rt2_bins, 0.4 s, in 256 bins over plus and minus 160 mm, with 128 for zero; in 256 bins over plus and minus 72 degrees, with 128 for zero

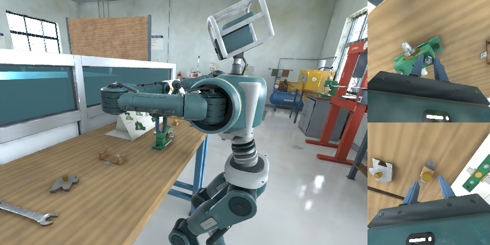R 464 -303 79, 1 0 -100, 72 69 0, 49. L 351 49 96, -1 2 -100, 56 83 1, 27. Base. Camera -109 756 412, 41 -86 -31, -89 -44 6

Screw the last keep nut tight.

0 128 128 128 128 128 128 141 128 128 128 128 126 216 192 128 128 128
